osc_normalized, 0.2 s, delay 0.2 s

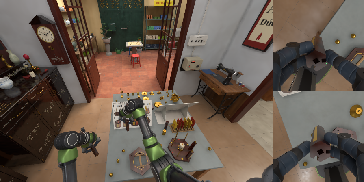R 616 5 1168, 17 -3 -99, -17 -99 0, 18, tips 0 -17 145, 12 16 146, -12 20 146. L 461 227 1157, 15 9 -98, 51 -86 0, 17, tips 0 16 146, 12 -16 146, -12 -20 146. Base. Head -6 38. Camera 120 -15 1841, 78 -9 -61, -11 -99 0

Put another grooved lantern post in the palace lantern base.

[0.004, 0.029, -0.002, -0.003, 0.002, 0.000, 0.95, 0.000, 0.000, 0.000, 0.000, 0.000, 0.000, 0.000, 0.000, 0.000, 0.003, 0.029, -0.007, -0.005, 0.000, 0.000, 0.96, 0.000, 0.000, 0.000, 0.000, 0.000, 0.000, 0.000, 0.000, 0.000, -0.007, -0.095, 0.000, 0.000, 0.000]
